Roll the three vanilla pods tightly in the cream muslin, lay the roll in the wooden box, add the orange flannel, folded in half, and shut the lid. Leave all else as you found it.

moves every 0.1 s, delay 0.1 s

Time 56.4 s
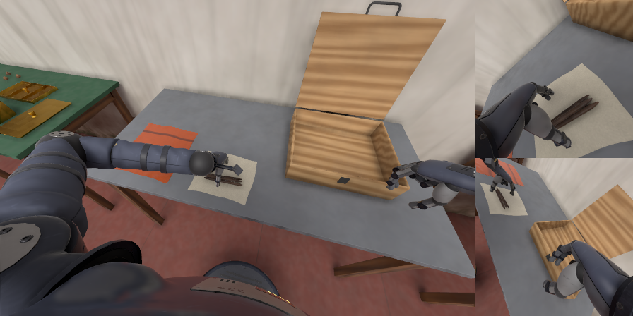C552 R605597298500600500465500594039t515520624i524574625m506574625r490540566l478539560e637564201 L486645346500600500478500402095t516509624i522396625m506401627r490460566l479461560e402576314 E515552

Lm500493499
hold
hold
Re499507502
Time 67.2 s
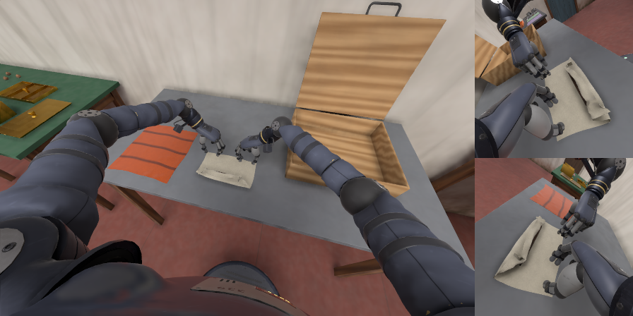C552 R513647364497600491407500538041t515519624i524575625m506575625r490540566l479539559e575592293 L474647376498600491402500518041t515481624i523425626m506425625r490459566l478461560e417570325 E515552

R503497510508500498500 L503498511
R501499503 L501499503502500500500
hold
hold
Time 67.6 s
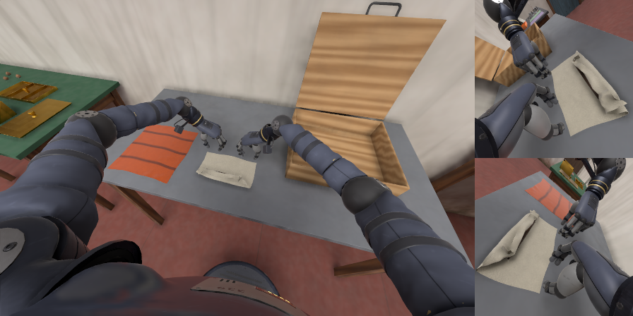C552 R514646369499600501407499538041t515519624i524575625m506575625r490540566l479539559e576591293 L475646381501600500402501518040t515481624i523426625m506425625r490460566l478461560e416570325 E515552

R498508498500499500500 L498509496500499500500e498501499
R497517497500498500500 L496517494500498500500e497505497
R497520497500498500500 L496519495e500509498
R498518499 L498518498e503509498
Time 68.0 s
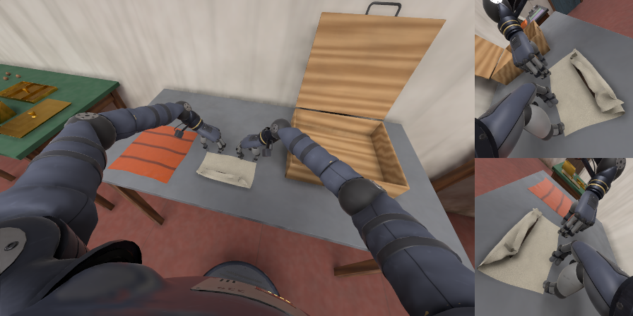C552 R514651368499600500407499536041t515519624i524575625m506575625r490540566l479539559e574593293 L474651379500600500401500516040t515481624i523426625m506425625r490460566l478461560e416571324 E515552

R500514500 L500514499e505508501
R501509500 L501509500
R500504499 L500505500
hold
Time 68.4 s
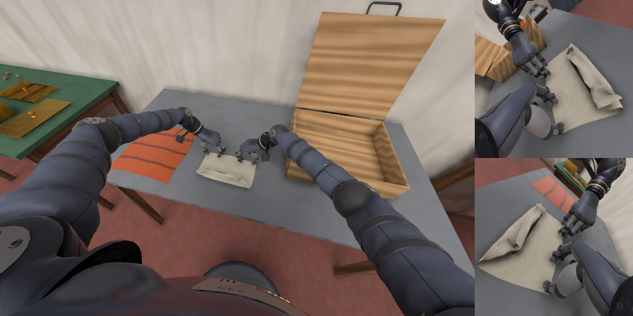C552 R513656368499600500407499536041t515519624i524575625m506575625r490540566l479539559e571594292 L473656379501600500401501516040t515481624i523426625m506425625r490460566l478461560e417574324 E515552

hold
hold
R500501500t500504500i500495500m500497500 L501500500t500496500i500503500m500504500
R499502501m500496500 L502501500i500504500m500505500
R498502501t500504500i500495500m500496500 Lt500495500m500505500
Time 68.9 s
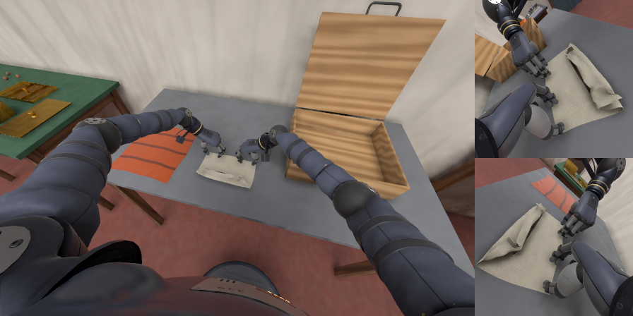C552 R513657368499600501407499536041t515519624i524574626m506575625r490540566l479539559e571595292 L473657379501600500401501516040t515480624i523426625m506425625r490460566l478461560e417575324 E515552

R498502500t500504500i500494500m500496500 L501501499t500496500i500504500m500505500
Rt500504500i500495500m500496500 L502501500t500496500m500505500
R499502500t500505500i500494500m500496500 L502501500t500496500i500504500m500505500
R498502500t500505500i500494500m500496501 L502501499t500495500i500504500m500505500
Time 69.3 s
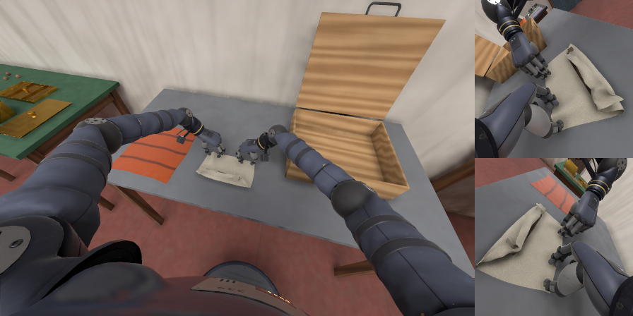C552 R513657368500600501407499536031t515522624i524567626m506569625r490540566l479539559e570594293 L474657379500600500401500516030t515476624i523431625m506432625r490460566l478461560e418575324 E515552

R498502501t500505500i500494500m500496501 Lt500495500m500505500
Rt500505500i500494500m500495500 L501501500t501495500i500504500m500505500
R499502500t500506500i500494500m500494500 L502501500t501495500i500504500m500505500
R499502500t500506500i500494500m500494500 Lt500495500m500505500
